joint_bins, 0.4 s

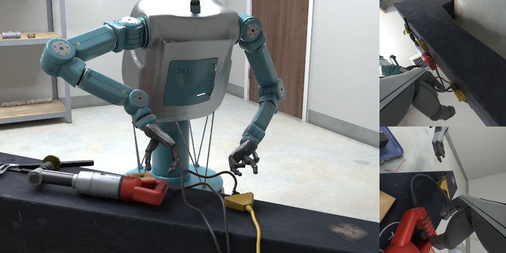R joints 99 71 -117 130 11 -41 27, 505 -269 521, 34 -33 -88, 50 86 -13, 51, tips 15 14 124, 21 80 125, 4 79 125. L joints 20 33 -50 101 55 6 -119, 495 63 450, 94 -15 -29, 17 99 3, 26, tips 15 -18 125, 15 -76 125, 6 -44 74. Torso joints 18. Camera 1962 -900 1101, -86 43 -27, 45 89 0

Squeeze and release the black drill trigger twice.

82 128 179 120 153 128 97 134 128 128 128 128 128 128 128 128 128 122 123 137 125 65 118 193 68 128 128 128 128 128 128 128 128 128 157
